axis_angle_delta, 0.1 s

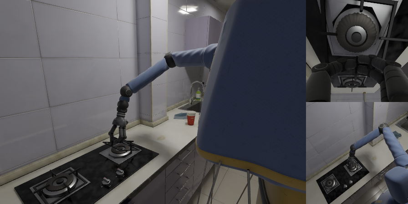R 765 -147 95, 2 40 -92, -98 17 5, 0, tips 0 -12 158, 15 10 159, -15 10 160. Base. Camera 72 656 637, 43 -87 -25, -90 -44 -1

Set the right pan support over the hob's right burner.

position: 0.2 0.8 -2.4; rotation: -0.98 0.22 -0.04 8.9; thumb: 0.0 1.4 -0.8; index: 0.0 -1.3 -0.8; middle: 0.0 -1.2 -0.7
base: 0.0 0.0 0.0
